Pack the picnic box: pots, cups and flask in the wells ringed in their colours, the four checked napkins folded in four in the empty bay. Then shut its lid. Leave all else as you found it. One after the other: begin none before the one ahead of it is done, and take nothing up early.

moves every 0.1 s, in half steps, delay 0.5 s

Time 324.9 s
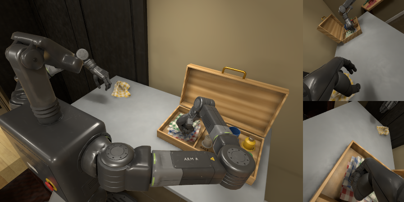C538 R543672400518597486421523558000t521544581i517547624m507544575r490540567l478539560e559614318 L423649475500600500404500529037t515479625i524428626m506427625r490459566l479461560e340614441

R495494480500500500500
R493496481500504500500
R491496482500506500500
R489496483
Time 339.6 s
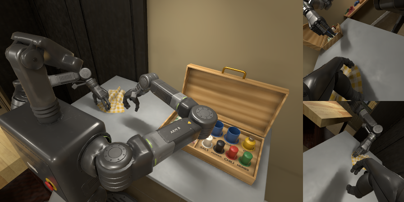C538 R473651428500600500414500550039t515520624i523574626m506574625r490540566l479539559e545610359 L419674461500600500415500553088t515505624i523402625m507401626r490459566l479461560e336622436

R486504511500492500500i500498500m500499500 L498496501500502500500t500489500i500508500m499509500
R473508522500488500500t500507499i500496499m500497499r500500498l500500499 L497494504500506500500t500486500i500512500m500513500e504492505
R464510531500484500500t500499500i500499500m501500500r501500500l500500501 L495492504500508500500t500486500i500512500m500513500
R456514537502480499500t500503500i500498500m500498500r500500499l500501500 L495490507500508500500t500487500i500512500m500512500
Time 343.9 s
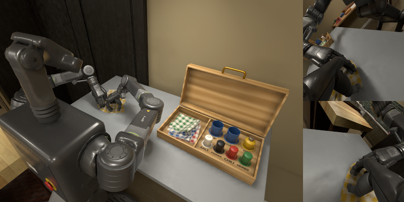C538 R441677455500600500400500503029t515524624i524568626m506569625r490540566l479539560e500622389 L414677468500600500433500574035t515478624i523428625m506429625r490460566l479461560e342624440

Rt500504500i500493499m500495500 Lt500496500i500508499m500505500
Rt500504500i499492499m500495500 Lt500496500i500503499m500505500
Rt500504500i499497499m500495500 Lt500495500m500505500
Rt500504500m500495500 Lt499495500m500505500
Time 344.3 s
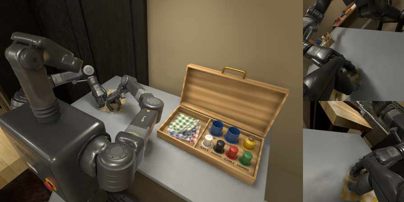C538 R441677455500600500400500503019t515529624i524563626m506563625r490540566l479539560e500622389 L414677468500600500433500574024t515473624i524433626m506435625r490460566l479461560e342624440

Rt500504500m500495500 Lt499495500m500505500
Rt500504500m500495500 Lt500495500m500505500
Rt500505500m500495500 L499500498500500500500t500495500m500505500
Rt500506500m500494499 Lt500494500m500506500
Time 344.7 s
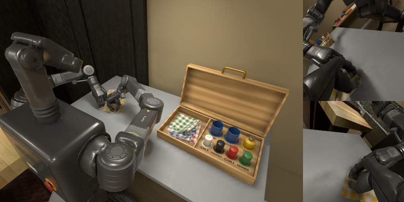C538 R440677455500600500400500503009t515534624i524557626m506557625r490540566l479539560e500622389 L414677468500600500433500574014t516468625i524436626m506441625r490460566l479461560e342624440

Rt500504499i500499500m500497499 Lt500493499m500506499
Rt501509497i500495499m499494497r500500498l500500498 Li500501500m500503499
Rt501513495i499493498m499492496r500500497l501500497 Lt501490497i500504499m499505497r500500499l500500499
Rt501514495 Lt501485495i499506499m499507496r500500497l501500497
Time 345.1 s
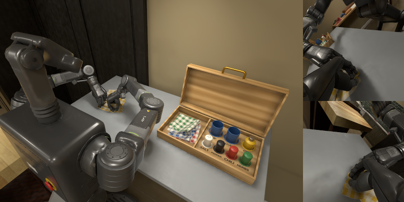C538 R441677455500600500400500503003t515537625i524556625m506553626r490540566l479539560e500622389 L414677468500600500433500574006t515463625i524437625m506447626r490460566l479461560e342624440

R501502497r500500497l501501497 Lt501485495m499508496
Rr500500497 Li499503499r500500497l501499497
Rl501500498 Lr500500497l501499497
Rr500500497l500500498
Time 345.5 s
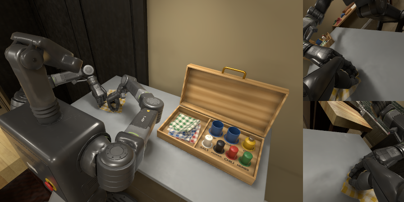C538 R441677455500600500400500503000t515538625i524555625m507551626r490540566l479539560e500622389 L414676468500600500433500574005t515463626i524437625m507449627r490460566l479461560e342624440

Rl500500498 Lr500500497l500500498
Rr500501497l500500498 Lr500500497l500500498
Rl500501498 Ll500500498
Rr500501498 Lr500499498l500499498
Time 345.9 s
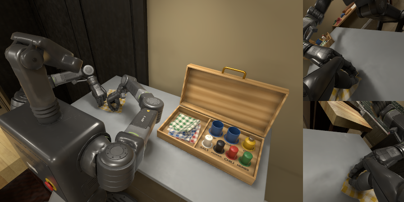C538 R441677455500600500400500503000t515538625i524554625m507551626r490540562l479540556e500622389 L414677468500600500433500574001t516461625i523442625m506448626r490460563l479461557e342624440

R502498495500502500500 L500498496
R503490492500504500500r499501499l500501499 L502490495500498500500
R506476490500508500500 L506476490500494500500r499499499l500499499
R510458484500512500500r500501499l500501499 L511458486500490500500
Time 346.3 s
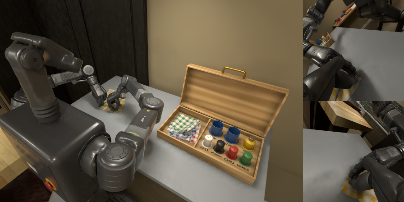C538 R441677455500600500400500503000t515538625i524554625m507551626r490540559l479540553e500622389 L414677468500600500433500574001t516461625i523442624m506448626r490460559l479460554e342624440

R516446474500516500500r500502499e551468486 L517446480500488500500r499499499
R521442465501518502500 L523440473500488500500r500498499
R529442459500520500500 L531442467500490500500
R536450456500520500500 L539448461500490500500
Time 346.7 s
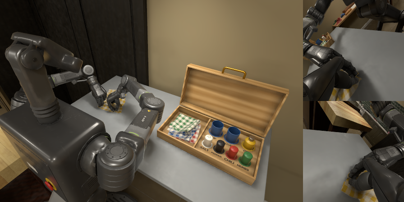C538 R441676455500600500400500505000t515538625i524554625m507551626r490541557l478541552e502622389 L414676468500600500433500574001t516460625i523442624m506448627r491459557l479459552e342624440

R541456451500520500500 L543456457500492500500e508488507
R544462449498520501500 L546462453500494500500e511488508
R546464449498518501500 L547466450500494500500
R545468447498518501500 L549466450500494500500
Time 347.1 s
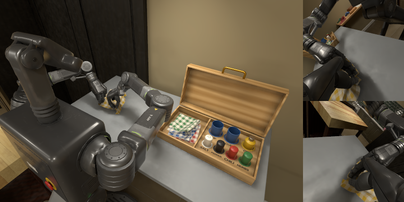C538 R444666450500600500401500515000t515538625i524554625m507551626r490543556l478542551e512616386 L417666464500600500427500568001t516460625i523442624m506448627r490458556l478458551e340621439

R543468450500518500500e551472455 L544468454500496500500
R537472457500516500500e545472456 L539472461500496500500
R530478465500512500500 L532478469
R521484474498508501500 L523482478499498498500
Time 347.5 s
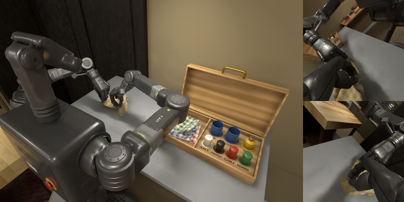C538 R452657441500600500405500530000t515538625i524553625m507551626r490543556l478542551e527610378 L426657456500600500423500564001t516460625i523442624m506448627r490457556l478458551e341618441

R513488485 L513490485
L505494491500498500500
hold
hold
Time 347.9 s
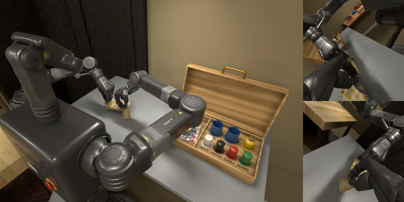C538 R461651431500600501409500542000t515538625i524553625m507551626r490543556l478542551e538605368 L435651447499600500421500561001t516460625i523442624m506448627r490457556l478458551e346618443

hold
hold
R503502492500498500500 L503502492
R503506488502494499500 L505506487
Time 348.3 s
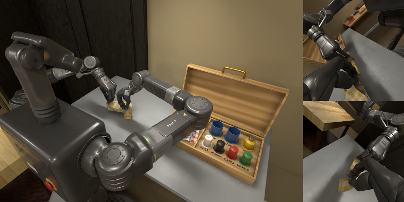C538 R464649428500600500411500545000t515538625i524553625m507551626r490543556l478542551e541603364 L438649444500600500420500560001t516460625i523442624m506448627r490457556l478458551e348618444

R504510480502488499500 L506510477500498500500
R506514475500484500500 L507514470
R507516472500482500500 L507520463500498500500
R508518471500480500500 L505524464502496499500
R507518472500480500500 L494526470
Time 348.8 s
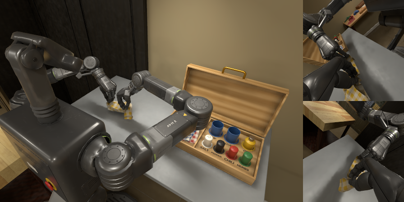C538 R464649427500600500410500544000t515538625i524553625m507551626r490543556l478542551e541604364 L438649443500600500420500560001t516460625i523442624m506448627r490457556l478458551e348618444

R505520473500482500500 L485530478500496500500
R495526480500484500500 L477528494
R485532487500484500500 L470526506500498500500
R474534502 L467522514
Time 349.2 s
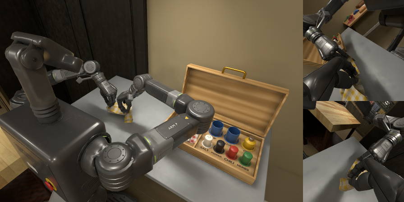C538 R465653423500600500406500534000t515538625i524553625m507551626r490543556l478542551e543607362 L440653437500600500419500559000t516460625i523442624m506448627r490457556l478458551e348619444

R466532512499496498500e475512530 L465520515500498500500
R464530518e471510532 L466520517
R462528518500502500500e472510529 L466520517
R462528518 L465520515500498500500
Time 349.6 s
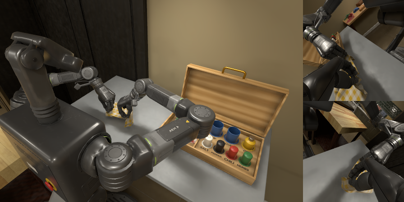C538 R465658418500600500402500521000t515538625i524553625m507551626r490543556l478542551e544611361 L436659434500600500418500557001t516460625i523441624m506448627r490457556l478458551e343621441

R462530518500504500500 L465520515
R462528518500506500500 L465518515
R460528519502508499500 L467518514501498502500
R460526519503508501500 L469516513
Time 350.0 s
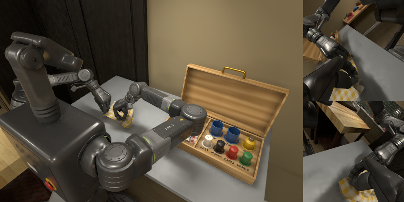C538 R457665421500600500402500517000t516538625i524554625m507551626r490543556l478542551e539614366 L429664438500600500417501556001t516460625i523441624m507447627r490457556l478458551e337620437

R463524516501508502500 L470514512
R472516511500508500500 L476508510
R479508508502508499500 L485504505
R489502505 L494500501
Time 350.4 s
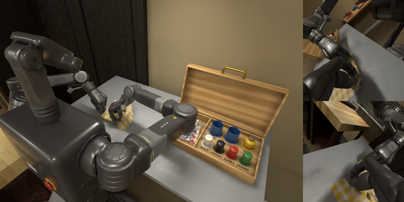C538 R449671426500600499402500521000t516538625i524554625m507551626r490543556l478542551e532617372 L421669441500600499416501555000t516460625i523441624m507447627r490457556l478458551e331618433

hold
hold
hold
hold
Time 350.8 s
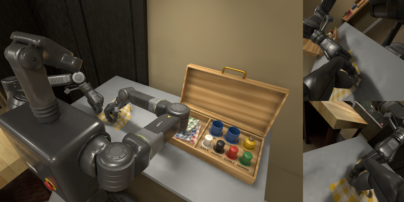C538 R442676429500600499403500526000t516538625i524554625m507551626r490543556l478542551e526620376 L416672444500600500416500554000t516460625i523441624m507447627r490457556l478458551e328617431

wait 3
R503498496500502500500t500511496i499498499m499495497r500500501l500500501
R505498496500504500500t500499499i500507501m500506499r500499502e504492500
R506498495500504500500t500486500i500514501m500515500r500499505l500499504e504492500
R505498496500504500500t500481500i500514500m500519500r500498505l501498505e504496498
R505498496500504500500i500514500m500517500r500499504e503498496
R505500496500504500500e504498498 L501498497
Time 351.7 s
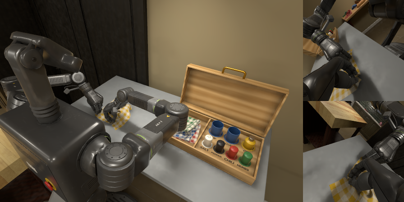C538 R441676430500600500404500527000t516538625i524554625m507551626r490543556l478542551e525620377 L415672444500600500416500554000t516460625i523441624m507447627r490457556l478458551e327617430

R505500496500504500500r500500502l500500502
R505498497500504500500r500500502
R505496497501504502500r500500502l500500502
R505498497501504502500r500500502
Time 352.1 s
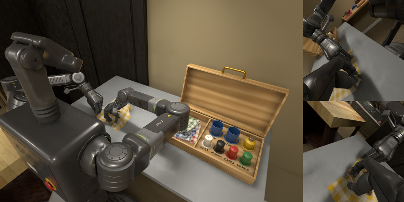C538 R442676429500600500405500530027t515525625i523567625m507567626r490541561l478540555e527619377 L415672444500600500416500554000t516460625i523441624m507447627r490457556l478458551e327617430

R506500495500504500500
R506500495500504500500r500499501
R505498496500504500500r500499501l501499501
R505498496500504500500
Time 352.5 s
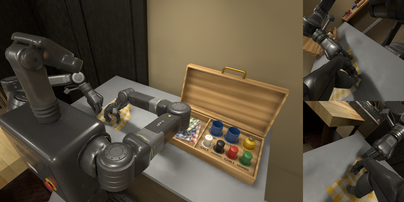C538 R443676429500600500406500533038t515520624i523574626m507573625r490541564l478540558e527619376 L415672444500600500416500554000t516460625i523441624m507447627r490457556l478458551e327617430

hold
hold
hold
R501490497500502500500
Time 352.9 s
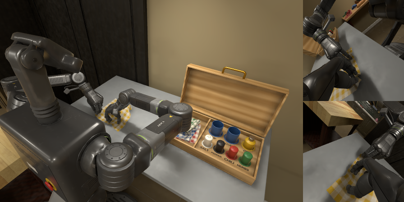C538 R444677429500600500407500536039t515520624i523574626m507573625r490541565l478540559e529619375 L415672444500600500416500554000t516460625i523441624m507447627r490457556l478458551e327617430

R503480496500504500500
R504472494500508500500
R504472489500512500500
R505482487502516499500
R506492486500516500500
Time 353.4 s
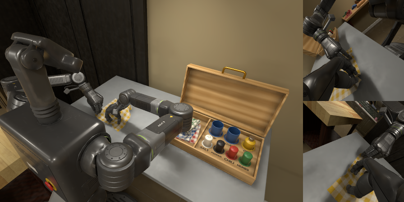C538 R445677428500600500407500537039t515520624i523574626m507573625r490540566l479539560e529619375 L415672444500600500416500554000t516460625i523441624m507447627r490457556l478458551e327617430

R506496486500516500500
R506498484500518500500
R504498485500518500500e508488494
R504498485500516500500
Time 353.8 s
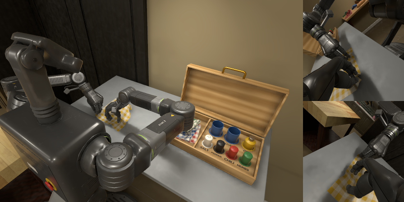C538 R445672428500600500409500542039t515520624i523574626m507573625r490540566l479539560e531616374 L415672444500600500416500554000t516460625i523441624m507447627r490457556l478458551e327617430

R505496487500516500500
R506498486500516500500
R506498486500516500500
R506498484500516500500
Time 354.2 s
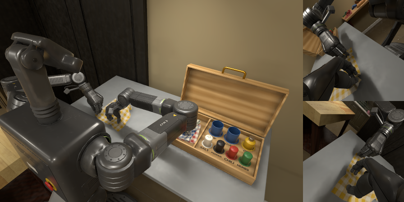C538 R446671425500600500415500553039t515520624i523574626m507573625r490540566l479539560e533614372 L415672444500600500416500554000t516460625i523441624m507447627r490457556l478458551e327617430

R505506487500516500500
R504514489500516500500
R503520492500510500500
R502518495500506500500
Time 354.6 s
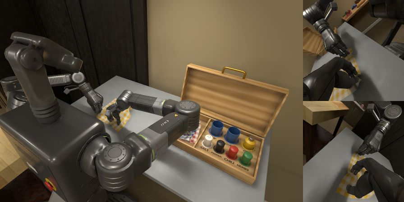C538 R447671422500600500422500563039t515520624i523574626m507573625r490540566l479539560e535613371 L415672444500600500416500554000t516460625i523441624m507447627r490457556l478458551e327617430

R501514497
R501508497
R501506497502502499500
R501506497
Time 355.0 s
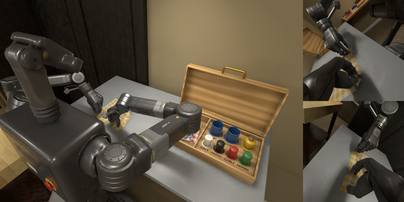C538 R448673420500600500430500572039t515520624i523574626m507573625r490540566l479539560e536615369 L415672444500600500416500554000t516460625i523441624m507447627r490457556l478458551e327617430

hold
hold
Rt500503500i500497500m500497500
Rt500505500i500495500m500495500
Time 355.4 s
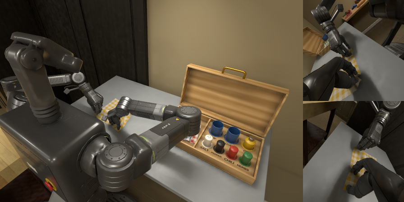C538 R448676420500600500432500574039t515520624i523574626m507573625r490540566l479539560e536618369 L415672444500600500416500554000t516460625i523441624m507447627r490457556l478458551e327617430

Ri500495500m500495500
Rt500504500i500494500m500494500
Rt500504500i500495500m500495500
Rt500504500i500494500m500494500
Rt500504500i500494500m500494500
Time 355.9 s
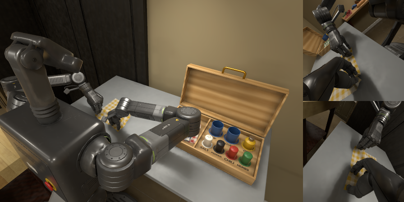C538 R448677420500600500433500574036t515521624i523572626m507572625r490540566l479539560e536618369 L415672444500600500416500554000t516460625i523441624m507447627r490457556l478458551e327617430

Rt500504500i500494500m500494500
Rt500504500i500494500m500494500
Rt500505500i500494500m500494500
Rt500505500i500494500m500494500
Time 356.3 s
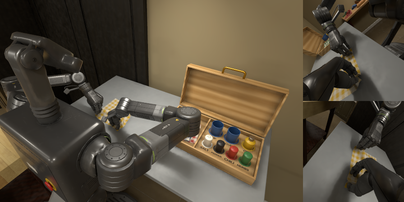C538 R448677420500600500433500574024t515526624i523566626m507565626r490540566l479539560e536618369 L415672444500600500416500554000t516460625i523441624m507447627r490457556l478458551e327617430

Rt499505500i500494500m499494500
Rt499505500i500493500m499494500
Rt500505500i500493499m500494500
Rt500506500i500493498m500495499
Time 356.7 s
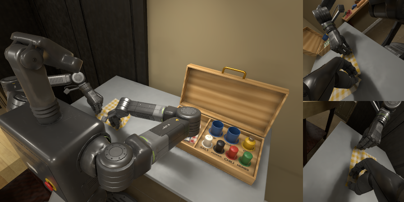C538 R448677420500600500433500574012t515530624i524558626m507558626r490540566l479539560e536618369 L415672444500600500416500554000t516460625i523441624m507447627r490457556l478458551e327617430

Rt500507499
Rt501505498i499498499
Rt501510497i498495498m499494497r500500499l500500499
Rt502514495i497493497m499492496r500500497l500500497
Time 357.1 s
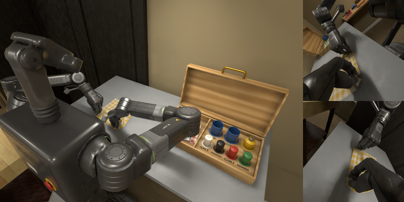C538 R448677420500600500433500574001t515536625i524552626m506551626r490540566l479539560e536618369 L415672444500600500416500554000t516460625i523441624m507447627r490457556l478458551e327617430

Rt502515495l501500497
Rr500500497
Rr500500497l501501497
hold
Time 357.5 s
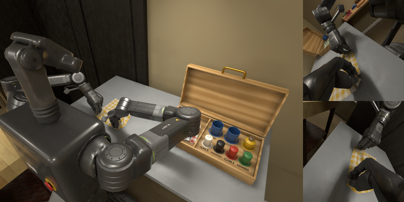C538 R448677420500600500433500574000t514536625i525549625m506549626r490540566l479539560e536618369 L415672444500600500416500554000t516460625i523441624m507447627r490457556l478458551e327617430

Rr500500497l500500498
Rr500500497l500500498
Rl500500498
Rr500501498l500501498
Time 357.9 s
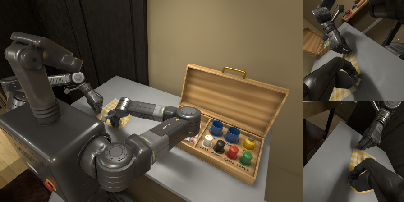C538 R448677420500600500433500574000t514537625i524548625m506549626r490540563l479539557e536618369 L415672444500600500416500554000t516460625i523441624m507447627r490457556l478458551e327617430

hold
R502498499500498500500r499501499l500501499 L501494497
R504488498500496500500r499501499l500501499 L501490497
R505478497500492500500e506474499 L501482497500498500500
R507468496501490502500t502514496r500501499l500501499 L501476497
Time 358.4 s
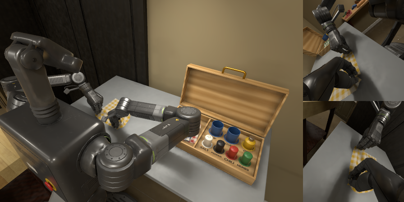C538 R448677420500600500433500574000t514537625i524548625m506549626r491540558l479540553e536618369 L415672444500600500416500554000t516460625i523441624m507447627r490457556l478458551e327617430

R508464494500488500500r500501499 L501472497
R508462494500488500500 L501472497
R506464495500490500500r500501499 L499476498500498500500
R505470496500492500500 L499480498
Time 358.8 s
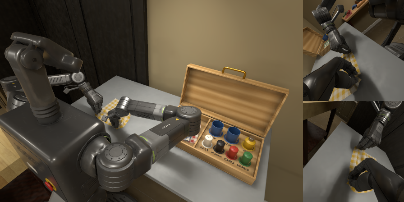C538 R448675420500600500432500573000t514538625i524547625m506549626r490541557l478541551e536618369 L415671444500600500416500554000t516460625i523441624m507447627r490457556l478458551e327617430

R505480496500494500500 L501486497
hold
R501496497
L502498499
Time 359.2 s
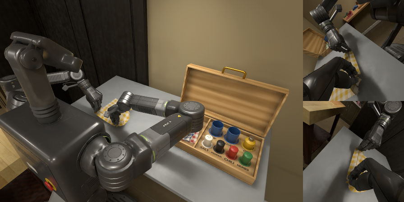C538 R450668419500600500426500567000t514538625i524547625m506549626r490542556l478542551e538611368 L415666444500600500416500554000t516460625i523441624m507447627r490457556l478458551e327615430

hold
hold
hold
R504490498 L503490496
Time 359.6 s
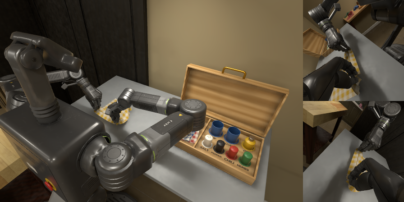C538 R450665419500600500423500564000t514538625i524547625m506549626r490543556l478542551e539608367 L415664444500600500415500553000t516460625i523441624m507447627r490457556l478458551e326614430

R506478499500498500500 L505478497
R511462499 L508462498
R515448499500498500500 L512448497
R520434499500498500500e510458488 L516434497e513486514
R522424500500496500500e511454486 L520426495
R525420497e513456480 L524422490
R527422491498496501500 L524424486500498500500
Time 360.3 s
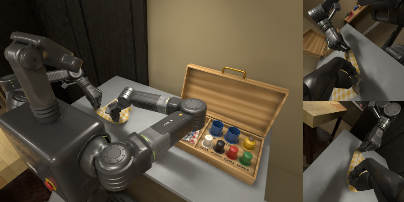C538 R451663419500600500423500564000t514538625i524547625m506549626r490543556l478542551e539607367 L416662444500600500415500553000t516460625i523441624m507447627r490457556l478458551e327614430

R529422486500496500500 L527422482
R530424483 L527424478500498500500
R532424478500498500500 L531426476500498500500
R533426477 L530428474
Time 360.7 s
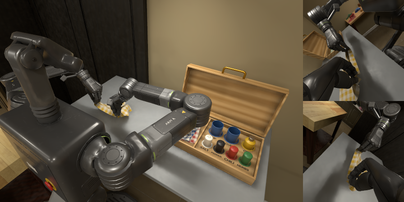C538 R454650419500600501422500563000t514538625i524547625m506549626r490543556l478542551e541600364 L419649444500600500415500553000t516460625i523441624m507447627r490457556l478458551e329612433

R534426474500498500500 L531428472500498500500
R533428473499496498500e510468466 L532430471
R536430469 L533432468500498500500
R537434466 L534434465
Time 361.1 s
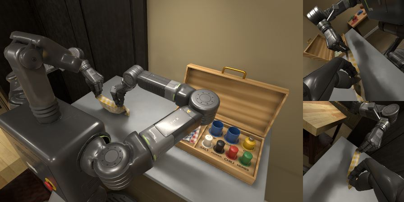C538 R460634417500600501421500561000t514538625i524547625m506549626r490543556l478542551e544592359 L424633441500600500414500552000t516460625i523441624m507447627r490457556l478458551e335610438

R534444465 L533444464501498502500
R531454467 L529456468
R524468475 L522470476
R514480482 L514480482e513482505
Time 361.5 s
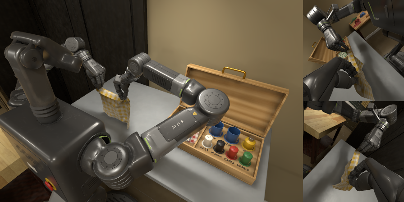C538 R467619412500600501420500559000t514538625i524547625m506549626r490543556l478542551e547587352 L430619436500600500414500551000t516460625i523441624m507447627r490457556l478458551e344607444

R506490490 L506490490e505490502
Le500496500
hold
hold
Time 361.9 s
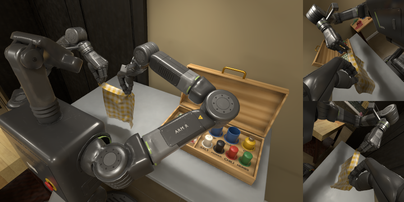C538 R474608406500600500419500559000t514538625i524547625m506549626r490543556l478542551e550583345 L437607429499600500413499550000t516460625i523441624m507447627r490457556l478458551e354601448

hold
hold
hold
hold
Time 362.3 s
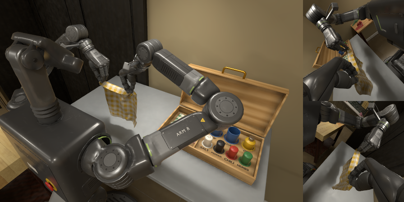C538 R476605404500600500419500559000t514538625i524547625m506549626r490543556l478542551e551583342 L439605427499600500413499550000t516460625i523441624m507447627r490457556l478458551e357599449

hold
hold
hold
hold
